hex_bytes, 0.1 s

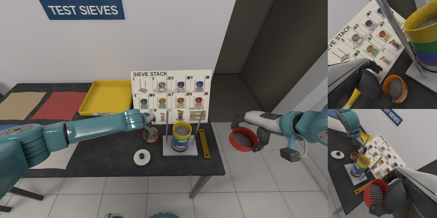R 261 397 234, 0 100 0, -37 0 93, 73, tips 15 5 124, 21 92 126, 4 92 126. L -69 584 394, 0 100 0, -26 0 -97, 96, tips 16 12 123, 21 -104 125, 4 -106 125. Base. Head 0 48. Camera 1448, 0 74 67, 100 0 0

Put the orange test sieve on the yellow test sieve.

8008008008008008006638008008008008008008008008008027FE833800800800000800800800800800800800800800800800800800800
